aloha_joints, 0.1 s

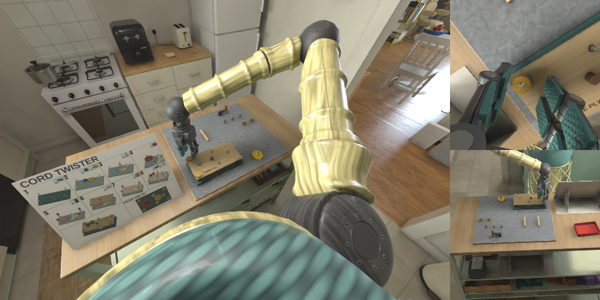R joints 114 50 56 125 -87 -69 125, 594 -194 1021, 0 -1 -100, -82 -57 0, 42. Torso joints 750. Base. Head -36 50. Camera 113 -45 1594, 52 -38 -76, -59 -81 0
[1.986, 0.875, 0.973, 2.187, -1.510, -1.209, 2.182, 0.38, 0.750, 0.000, 0.000, 0.000, -0.629, 0.868]

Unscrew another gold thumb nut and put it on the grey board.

[1.986, 0.863, 0.976, 2.190, -1.504, -1.194, 2.252, 0.38, 0.750, 0.000, 0.000, 0.000, -0.629, 0.867]
